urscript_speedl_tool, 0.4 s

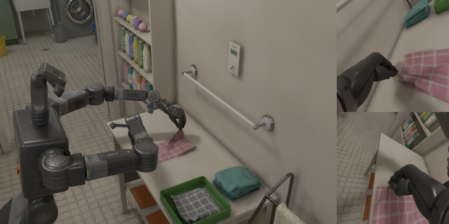R -204 1048 1478, -1 100 0, -6 0 100, 0, tips 14 52 119, 22 55 125, 4 53 124, -12 51 122, -28 53 109. L 36 1026 1581, 24 97 -1, -90 22 37, 0, tips 13 -48 124, 22 -51 126, 4 -47 126, -12 -47 122, -27 -49 109. Base. Camera 1841, -1 50 86, 100 2 0

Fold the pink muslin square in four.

speedl(in_tool([0.007, -0.032, -0.045, 0.00, 0.02, 0.00]), a=5) # right
rq_move(255) # right
set_thumb([0.000, 0.000, 0.000]) # right
set_index([0.000, 0.000, 0.000]) # right
set_middle([0.000, 0.000, 0.000]) # right
set_ring([0.000, 0.000, 0.000]) # right
set_little([0.000, 0.000, 0.000]) # right
speedl(in_tool([0.001, -0.029, -0.021, 0.06, -0.04, -0.01]), a=5) # left
rq_move(255) # left
set_thumb([0.000, 0.000, 0.000]) # left
set_index([0.000, 0.000, 0.000]) # left
set_middle([0.000, 0.000, 0.000]) # left
set_ring([0.000, 0.000, 0.000]) # left
set_little([0.000, 0.000, 0.000]) # left
set_base([0.000, 0.000, 0.000])
